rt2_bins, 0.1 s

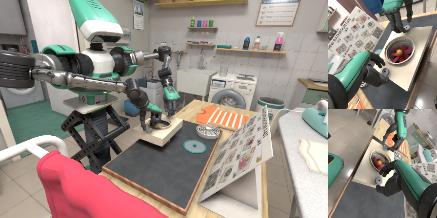R 455 -94 148, 0 0 -100, 17 99 0, 35, tips 15 22 124, 24 72 125, 7 72 126, -10 40 66, -21 39 59. L 452 104 148, -1 0 -100, -81 58 1, 35, tips 15 -22 125, 23 -72 125, 6 -72 126, -10 -40 66, -22 -39 60. Base. Camera 813 -636 498, -43 82 -38, 87 48 5

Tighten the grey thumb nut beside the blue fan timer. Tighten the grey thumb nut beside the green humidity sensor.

0 128 128 128 128 128 164 161 128 128 128 128 128 128 128 128 128 128 128 128 128 128 128 128 128 128 128 127 164 162 128 128 128 128 128 128 128 128 128 128 128 128 128 128 128 128 128 128
